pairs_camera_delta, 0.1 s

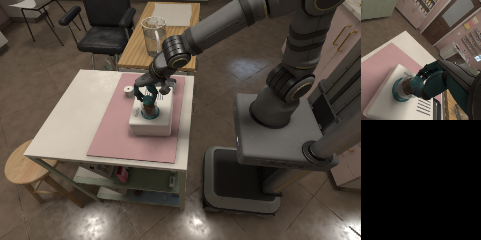R -112 -72 617, 2 59 80, -96 -22 18, 26, tips 13 20 104, 20 59 105, 4 58 105. Base. Camera 619, -1 -60 -80

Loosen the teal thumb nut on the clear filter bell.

position x=-1 y=+0 z=+1 rotation rx=-0.6 ry=-11.7 rz=-15.6 grip=-15 thumb thumb_x=+2 thumb_y=+30 thumb_z=-12 index index_x=-2 index_y=-17 index_z=-6 middle middle_x=+1 middle_y=-14 middle_z=-6 | base forward=+0 left=+0 turn_left=+0.0
